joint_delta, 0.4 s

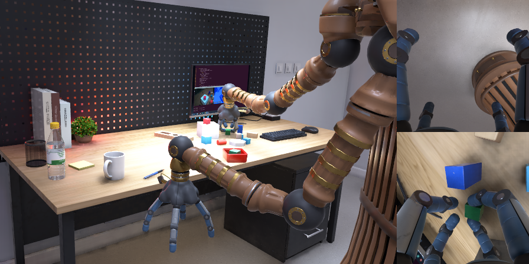R joints 66 51 -12 45 -10 -69 -97, 450 -1089 791, -3 -53 -85, 74 56 -38, 34, tips 0 -25 176, 29 -3 176, -3 29 176, -23 0 174. L joints -27 16 -2 92 0 -108 118, 586 -28 668, 0 0 -100, 0 -100 0, 195, tips 0 110 179, 110 0 179, 0 -110 179, -110 0 179. Torso joints 303. Camera 434 1102 1279, 9 -97 -23, -99 -10 5

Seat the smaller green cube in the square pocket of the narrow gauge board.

R504486499601521426447485t500500500i494503497m504494497r500500500
